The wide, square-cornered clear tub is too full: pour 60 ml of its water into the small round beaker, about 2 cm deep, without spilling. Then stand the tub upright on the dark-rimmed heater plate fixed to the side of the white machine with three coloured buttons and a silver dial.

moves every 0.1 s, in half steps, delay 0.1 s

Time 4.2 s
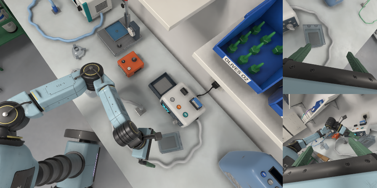C572 R479649195509507599595530489110e425692110 L523692248557580479485485402110e454668322

L518518542517462494500
L514512536516468493500
L512506529513474494500
L508502523509478495500
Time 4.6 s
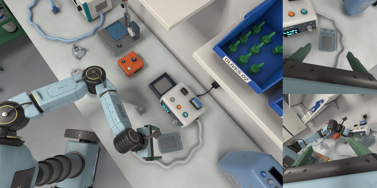C572 R479649195509507599595530489110e425692110 L526695256563578503509497400110e456668319

L506500517507482494500
L504502512504488495500
L502500505503494497500
hold
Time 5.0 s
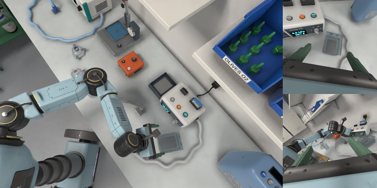C572 R479649195509507599595530489110e425692110 L527695259565575512518500402110e457669317

L500500500
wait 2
L507512505499500502460
L516528513499500502460
L528548522500500500460
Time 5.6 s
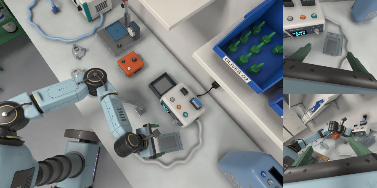C572 R479649195509507599595530489110e425692110 L528696259564576512518500402110e457669317

L536562528
L540570529
L542568525
L535558516498500499460
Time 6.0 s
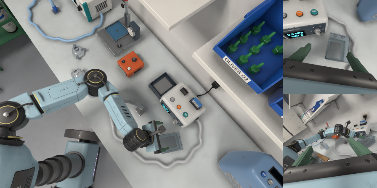C572 R479649195509507599595530489110e425692109 L536711265564576512518500402101e455675317

L527546507498500499460
L523534503500500500460
L518528503500500500460
L510516502500500500472
